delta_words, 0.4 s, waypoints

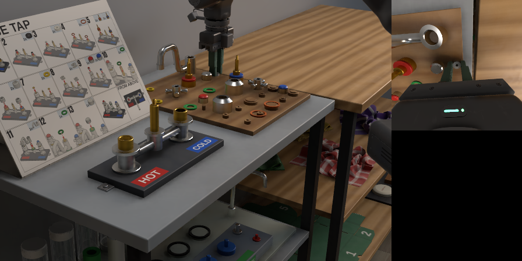R 64 521 1632, 0 100 0, 57 0 82, 20. Base. Camera 546, 1 40 92, 100 -1 0

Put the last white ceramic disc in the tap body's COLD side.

R up 19 near 2 close 6 B500500500
